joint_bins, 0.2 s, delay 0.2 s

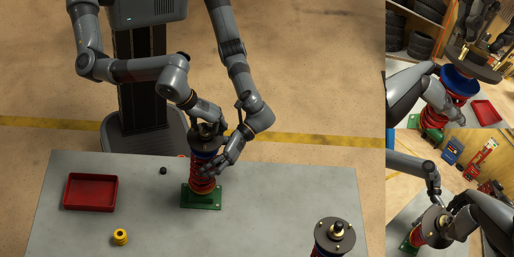R joints 69 19 -31 73 68 -84 -17, 661 44 367, -1 0 -100, 37 93 0, 43, tips 17 17 123, 26 76 124, 6 77 125, -13 40 66. L joints 32 13 -3 80 71 -68 16, 663 43 232, -23 -85 -47, -96 27 -1, 96, tips 17 13 122, 29 -106 123, 6 -107 125, -13 -40 67. Torso joints 660. Base. Camera 1735 -346 1725, -61 20 -77, 27 96 3

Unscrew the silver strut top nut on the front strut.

125 127 122 137 104 127 169 116 128 128 128 128 128 128 128 128 128 128 128 128 128 128 128 128 128 128 128 255 128 128 128 128 128 128 128 128 128 128 128 128 128 128 128 128
